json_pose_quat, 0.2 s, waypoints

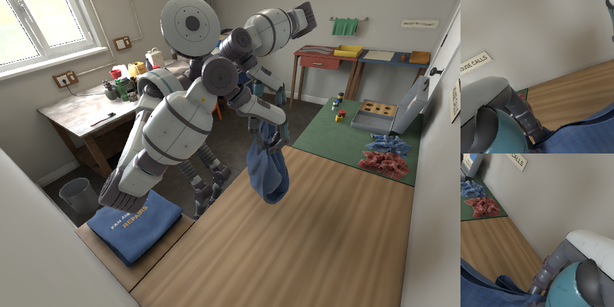R 668 -262 401, 0 0 -100, 85 52 0, 2, tips 22 48 151, 30 71 153, 6 71 153. L 567 -78 400, 0 -1 -100, -92 -40 1, 5, tips 21 -47 151, 30 -72 153, 6 -74 153. Base. Camera 915 -717 797, -51 59 -63, 79 60 -8
{"right": {"position": [0.668, -0.262, 0.401], "rotation": [0.002, 0.490, 0.872, 0.002], "gripper": 0.002, "thumb": [0.022, 0.048, 0.151], "index": [0.030, 0.071, 0.153], "middle": [0.006, 0.071, 0.153]}, "left": {"position": [0.567, -0.078, 0.400], "rotation": [0.004, 0.835, -0.550, 0.000], "gripper": 0.005, "thumb": [0.021, -0.047, 0.151], "index": [0.030, -0.072, 0.153], "middle": [0.006, -0.074, 0.153]}, "base": [0.000, 0.000, 0.000]}

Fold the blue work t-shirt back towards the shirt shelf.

{"right": {"position": [0.667, -0.262, 0.402], "gripper": 0.000, "thumb": [0.023, 0.056, 0.149], "index": [0.029, 0.065, 0.151], "middle": [0.006, 0.070, 0.152]}, "left": {"position": [0.567, -0.078, 0.401], "gripper": 0.000, "thumb": [0.023, -0.056, 0.149], "index": [0.030, -0.067, 0.152], "middle": [0.006, -0.071, 0.153]}}
